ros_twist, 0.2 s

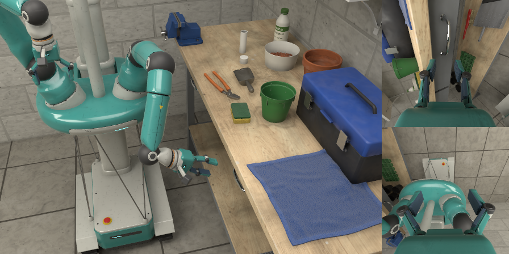R 310 -114 394, 0 0 -100, 0 -100 0, 96. L 552 348 114, -1 88 -48, 0 -48 -88, 42. Camera 1413 87 1031, -75 17 -63, 23 97 -1

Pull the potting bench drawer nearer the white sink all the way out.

right_twist: {linear: {x: -0.001, y: 0.000, z: -0.002}, angular: {x: 0.00, y: 0.00, z: 0.00}}
right_gripper: {position: 0.096}
left_twist: {linear: {x: 0.095, y: 0.110, z: -0.114}, angular: {x: 0.43, y: -0.02, z: 0.01}}
left_gripper: {position: 0.042}
